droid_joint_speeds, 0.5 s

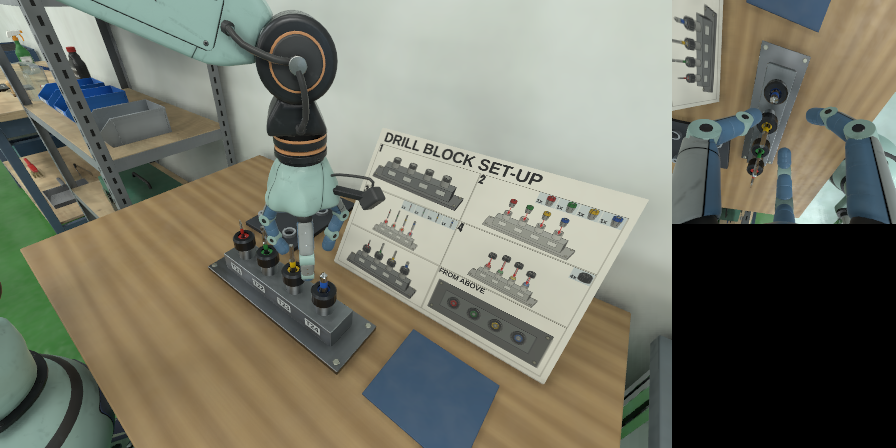R joints 39 7 100 7 66 151, 338 -266 181, 0 1 -100, -97 23 0, 58, tips 0 -37 147, 32 18 147, -32 19 147. Torso joints 226. Base. Camera 107 -513 481, 62 51 -59, 65 -76 1

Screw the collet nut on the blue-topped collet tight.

[0.04, -0.52, 0.35, 0.00, 0.18, -0.02, 0.48, 0.000, -0.014, 0.000, 0.012, 0.007, -0.001, -0.011, 0.006, 0.000, 0.000, 0.000, 0.000, 0.000]
